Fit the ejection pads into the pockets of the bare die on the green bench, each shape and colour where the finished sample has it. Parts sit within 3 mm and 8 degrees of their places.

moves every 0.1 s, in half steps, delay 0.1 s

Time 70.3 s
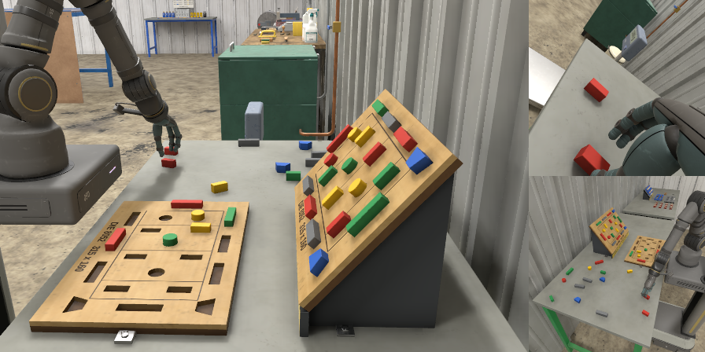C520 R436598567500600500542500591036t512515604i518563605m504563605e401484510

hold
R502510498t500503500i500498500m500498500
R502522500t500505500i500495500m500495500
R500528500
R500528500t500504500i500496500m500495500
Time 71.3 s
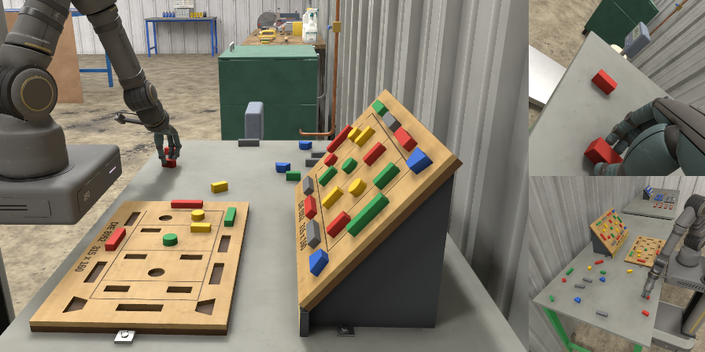C520 R436604567500600500542500591018t513523604i518554605m504552605e403487516

R500496498t500504500i500495500m500495500
R502480498i500495500m500495500
R504460494t500499500i500495500m500500499
R515438478500498500500t500504499i500498499m500498499
R529426457500494500500t501511497i500495498m500497498
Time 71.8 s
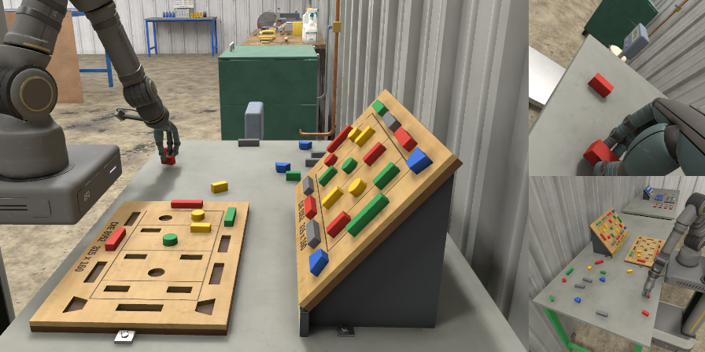C520 R436600567500600500541500591014t513523605i518549606m504549605e402486514

R550434429500492500500t502518495i499493497m500495498
R564456402500490500500i499491497m500495498
R565478382498490500500t501516495i499490496m500493497
R561492372498490500500
R555498369498488500500
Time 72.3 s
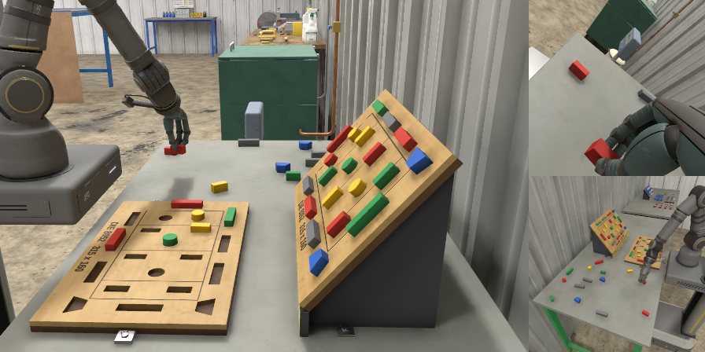C520 R448589547500600500535499594010t513526604i517549605m503548605e400480498

R549500367500488500500
R543502365500488500500
R539500363500490500500
R533500361498490500500
R529500359498490502500
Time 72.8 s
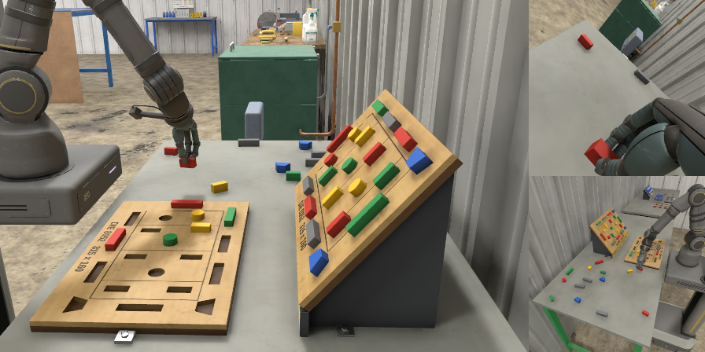C520 R457589519500600501528499596010t513526604i517549605m503548605e404481492

R525500359498488502500e538512483
R521500359498488502500
R519500360498488500500
R517500360500490500500
R517500360500490500500
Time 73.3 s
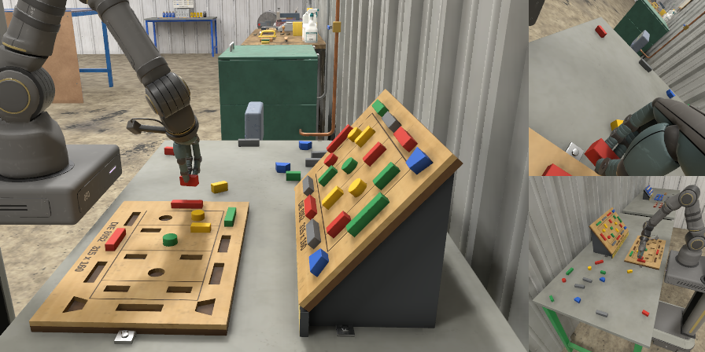C520 R462589489500600500519500598010t513526604i517549605m503548605e413485487

R517500360500490500500
R517500360498490500500
R517500360498490500500
R519502360498488500500e557552449
R521506361500488500500e555560443
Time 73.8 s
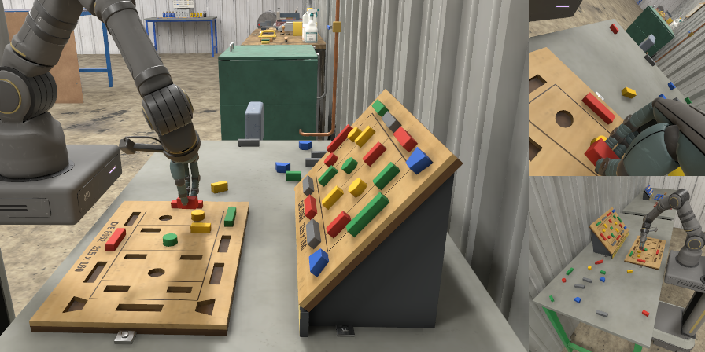C520 R465589459500600500512500599010t513526604i517549605m503548605e425493477

R523516369500490500500e552570437
R523528379500490500500e544576433
R518540412t500515495m501495498e535568445
R513544446498494500500
R505534476
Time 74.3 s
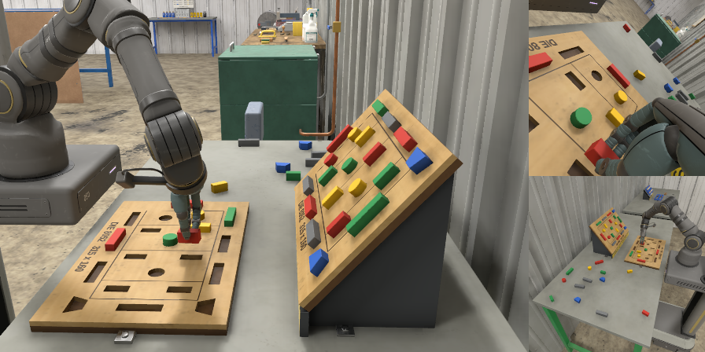C520 R469595437499600501505499600010t513526604i517549605m504549605e434507465

hold
hold
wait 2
R502500500
hold
R502502500500498500500
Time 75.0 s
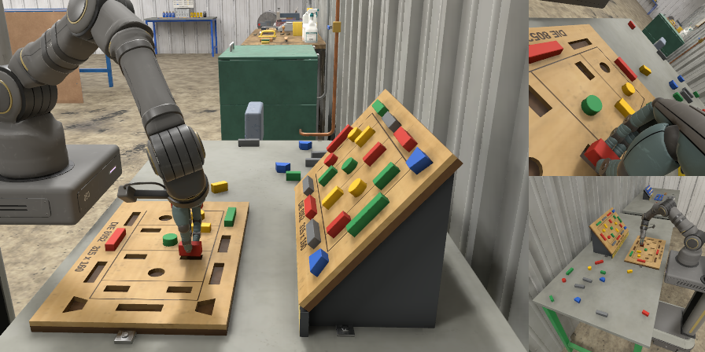C520 R469598436499600500504500600010t512526604i517549605m504549605e435509464

R500504504498492502500
R500506506498488502500
R502508506498490502500
R502508502
R500510500
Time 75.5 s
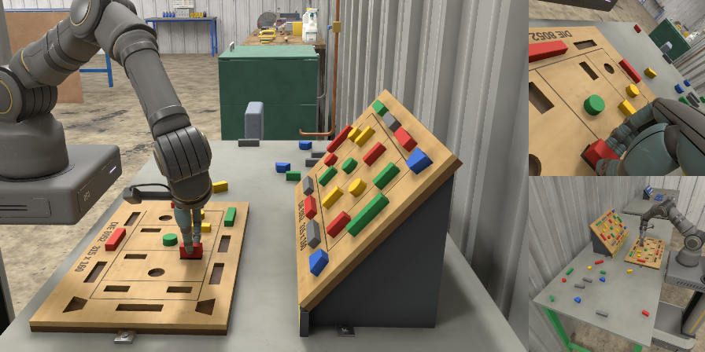C520 R469599437498600499499501600010t512526604i517549605m504549605e435510465

R500512500
R500516500
R500520500
R502522500
R502520500
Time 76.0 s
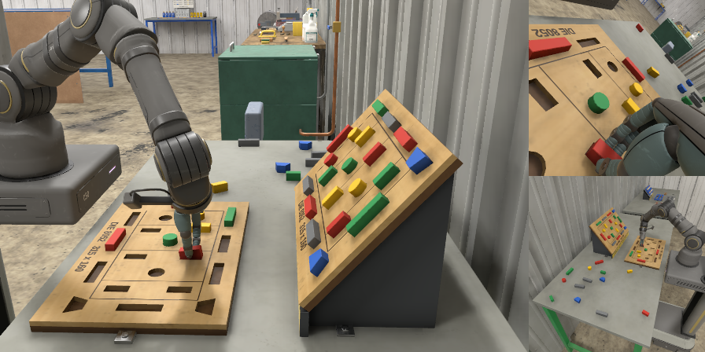C520 R469601437499600499499501600010t513526604i517549605m504548605e436511464

R504516500
hold
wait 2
R506508500502500510500
R506504498504500518500
R508502498507500526500
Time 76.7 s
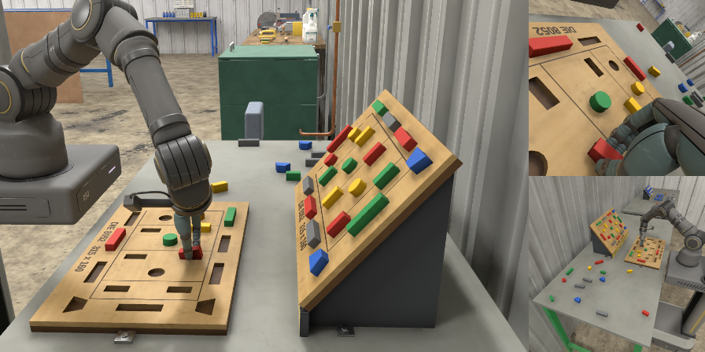C520 R469601437496600499499501600010t513526604i517548605m504548605e437513464

R508500498507500526500
R506506500504500520500
R504512500
R504516500502500504500
R504518500
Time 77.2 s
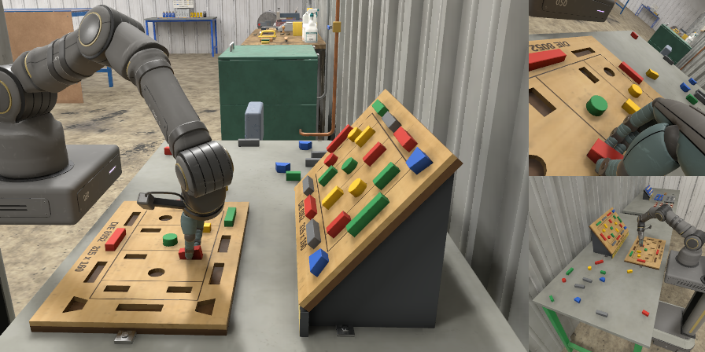C520 R469602437482598502499497600010t513526604i517549605m504548605e439518462

hold
hold
hold
R502504500
R502492498
R502482498
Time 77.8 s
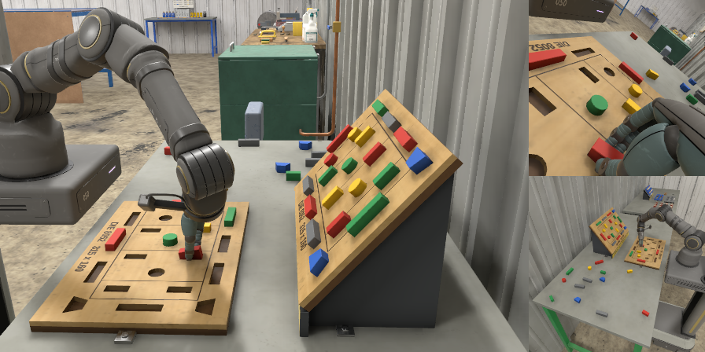C520 R469602437482598503499497600010t513526604i517549605m504549605e439518462

R502474498
R502476498t501515495m500493497
hold
hold
hold
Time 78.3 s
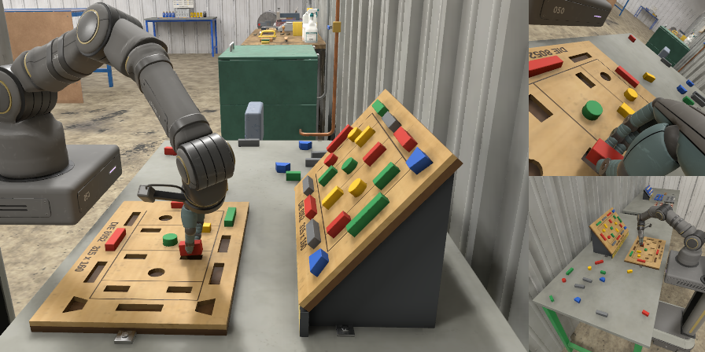C520 R470598436482598503499497600010t513526604i517549605m504549605e438517462

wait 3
R500500502
hold
R500500502
hold
hold
R502500502500498510500t503515495
R502502502500496520500
R502504502501496524500
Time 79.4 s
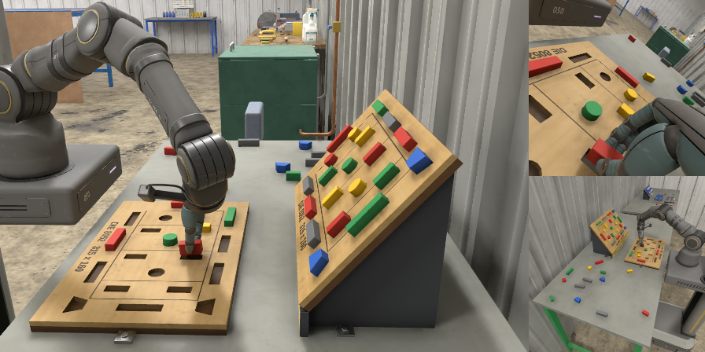C520 R470598437480598503498497600010t513526604i517549605m504548605e439518462

R502504500500498518500
hold
R500500500500500504500
hold
hold
